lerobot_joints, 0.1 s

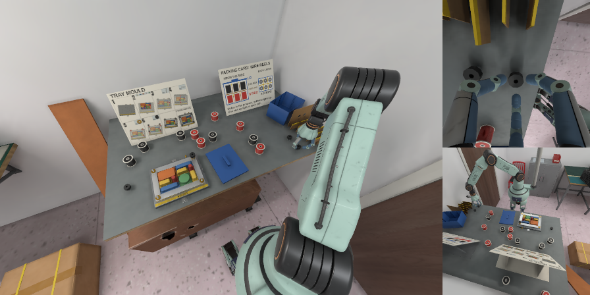R joints 52 45 85 8 45 149, 336 -454 862, -1 0 -100, -90 44 1, 39, tips 0 -28 147, 24 14 146, -24 14 146. Torso joints 278. Base. Head -25 52. Camera 41 178 1521, 56 -26 -79, -42 -91 0
{"j1.pos": 51.6, "j2.pos": 45.3, "j3.pos": 85.4, "j4.pos": 8.3, "j5.pos": 45.1, "j6.pos": 148.6, "grip.pos": 27, "thumb_x.pos": 0.0, "thumb_y.pos": -27.6, "thumb_z.pos": 146.5, "index_x.pos": 23.8, "index_y.pos": 13.9, "index_z.pos": 146.3, "middle_x.pos": -23.7, "middle_y.pos": 13.8, "middle_z.pos": 146.2, "t1.pos": 277.6, "forward.pos": 0.0, "left.pos": 0.0, "turn_left.pos": 0.0, "pan.pos": -24.9, "tilt.pos": 52.0}

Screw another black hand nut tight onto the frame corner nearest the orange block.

{"j1.pos": 51.4, "j2.pos": 46.9, "j3.pos": 85.3, "j4.pos": 8.6, "j5.pos": 43.6, "j6.pos": 148.4, "grip.pos": 28, "thumb_x.pos": 0.0, "thumb_y.pos": -28.0, "thumb_z.pos": 145.9, "index_x.pos": 24.7, "index_y.pos": 13.6, "index_z.pos": 146.4, "middle_x.pos": -24.0, "middle_y.pos": 13.9, "middle_z.pos": 146.3, "t1.pos": 277.6, "forward.pos": 0.0, "left.pos": 0.1, "turn_left.pos": 0.0, "pan.pos": -25.0, "tilt.pos": 51.9}
